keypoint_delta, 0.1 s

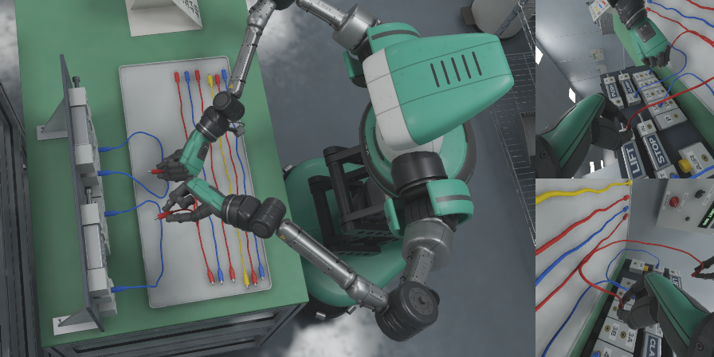R -50 1503 589, -85 52 -9, 11 0 -99, 0, tips 14 36 124, 16 57 126, 7 45 63, -10 43 56, -22 42 51. L -24 1325 430, -79 52 -31, 36 0 -93, 0, tips 14 -36 124, 16 -58 126, 7 -45 63, -10 -43 56, -22 -42 51. Base. Camera 1592, 12 93 36, 99 -13 0

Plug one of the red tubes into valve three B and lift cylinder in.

R452511502502501483506501483t502514495i502486495m500500500r500500501l500500500 L460489488491501523495501525t502486495i502513495m500500500r500500500l500500500 B500500500
